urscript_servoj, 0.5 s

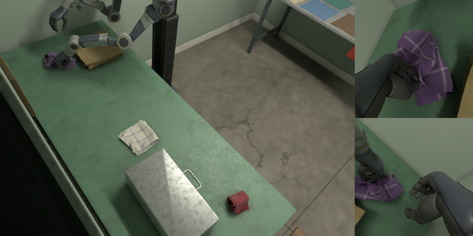R joints 35 20 -18 105 26 -78 -21, 528 -280 972, 21 3 -98, 96 17 21, 30, tips 15 24 125, 21 69 125, 4 69 126, -13 70 122, -28 72 109. L joints -20 53 -35 31 34 -44 -11, 599 -132 813, -2 1 -100, -71 70 2, 0, tips 16 -47 121, 21 -57 124, 4 -58 124, -13 -58 122, -28 -60 109. Torso joints 636. Base. Camera 938 1250 2041, -44 -40 -80, -77 63 10
servoj([0.6173, 0.3467, -0.3143, 1.8365, 0.4483, -1.3610, -0.3578]) # right
rq_move(176) # right
set_thumb([0.015, 0.024, 0.125]) # right
set_index([0.021, 0.069, 0.125]) # right
set_middle([0.004, 0.069, 0.126]) # right
set_ring([-0.013, 0.070, 0.122]) # right
set_little([-0.028, 0.072, 0.109]) # right
servoj([-0.3436, 0.9189, -0.6112, 0.5426, 0.5939, -0.7694, -0.1834]) # left
rq_move(255) # left
set_thumb([0.016, -0.047, 0.121]) # left
set_index([0.021, -0.057, 0.124]) # left
set_middle([0.004, -0.058, 0.124]) # left
set_ring([-0.013, -0.058, 0.122]) # left
set_little([-0.028, -0.060, 0.109]) # left
set_torso([0.636])
set_base([0.000, 0.000, 0.0000])

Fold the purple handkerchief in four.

servoj([0.6171, 0.3480, -0.3142, 1.8352, 0.4485, -1.3612, -0.3574]) # right
set_little([-0.027, 0.072, 0.109]) # right
servoj([-0.3454, 0.9166, -0.6118, 0.5340, 0.5947, -0.7713, -0.1852]) # left
set_thumb([0.016, -0.049, 0.121]) # left
set_index([0.021, -0.053, 0.124]) # left
set_middle([0.004, -0.056, 0.125]) # left
set_ring([-0.013, -0.053, 0.122]) # left
set_little([-0.028, -0.055, 0.109]) # left
set_base([0.000, 0.000, -0.0002])
